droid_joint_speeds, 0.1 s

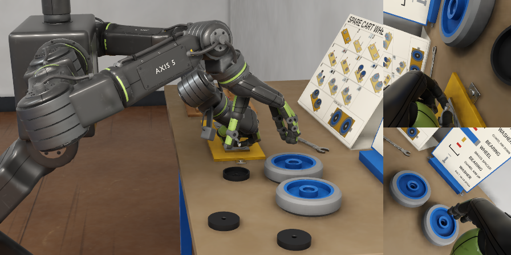R joints 110 88 -91 117 89 -71 15, 418 -376 128, 0 -1 -100, 97 25 0, 96, tips 15 -12 123, 21 106 124, 4 106 125, -13 107 122, -28 104 102. L joints 90 -18 -98 79 54 -115 77, 428 -94 15, 2 58 -82, -100 3 0, 0, tips 17 -36 106, 19 -54 108, 7 -44 67, -9 -40 59, -21 -40 54. Torso joints 329. Base. Camera 200 -1458 508, 8 95 -31, 100 -9 -2

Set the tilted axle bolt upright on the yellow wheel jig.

[0.00, 0.00, 0.00, 0.00, 0.00, 0.00, 0.00, 0.00, 0.000, 0.000, 0.000, 0.000, 0.000, 0.000, 0.000, 0.000, 0.000, 0.000, 0.000, 0.000, 0.000, 0.000, 0.000, 0.10, 0.01, 0.11, 0.02, 0.05, -0.07, -0.07, 1.00, 0.000, 0.000, 0.000, 0.000, 0.000, 0.000, 0.000, -0.001, -0.019, -0.009, -0.009, -0.007, -0.003, -0.009, -0.012, 0.000, 0.000, 0.000, 0.00]
